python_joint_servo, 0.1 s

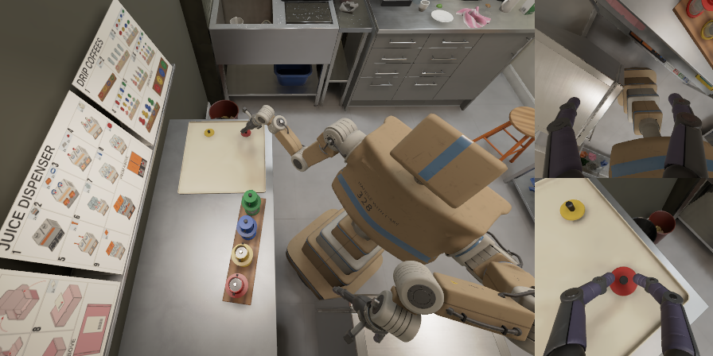R joints 7 16 85 102 -18 -84 98, 119 -767 60, 13 -56 -82, -97 -24 0, 26, tips 0 -22 146, 0 21 147. L joints 143 7 -119 86 -76 53 -108, 383 142 359, 0 0 -100, 0 -100 0, 126, tips 0 75 146, 0 -74 147. Torso joints 508. Base. Camera 567 -12 1134, -29 -36 -89, -79 62 0
right.servo_j([0.113, 0.284, 1.490, 1.780, -0.310, -1.461, 1.704])
right.gripper.move(0.026)
right.move_thumb(0.000, -0.022, 0.146)
right.move_index(0.000, 0.021, 0.147)
left.servo_j([2.503, 0.122, -2.070, 1.493, -1.324, 0.926, -1.891])
left.gripper.move(0.126)
left.move_thumb(0.000, 0.075, 0.146)
left.move_index(0.000, -0.074, 0.147)
torso.move(0.508)
base.move(0.000, 0.000, 0.000)

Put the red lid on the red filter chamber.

right.servo_j([0.097, 0.270, 1.476, 1.788, -0.291, -1.437, 1.726])
right.move_thumb(0.000, -0.021, 0.146)
left.servo_j([2.501, 0.123, -2.070, 1.494, -1.324, 0.925, -1.890])
